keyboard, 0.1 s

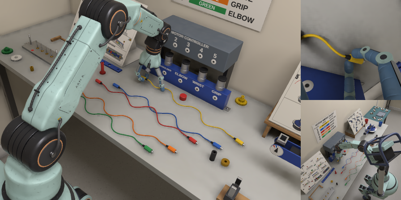R 36 709 1005, -13 99 9, -79 -16 60, 65, tips 0 -96 139, 13 3 143, -12 3 143. Base. Camera 729, 5 64 77, 100 -8 0

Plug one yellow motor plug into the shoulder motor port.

> d2 r15 s1 x38 thumb 0 9 0
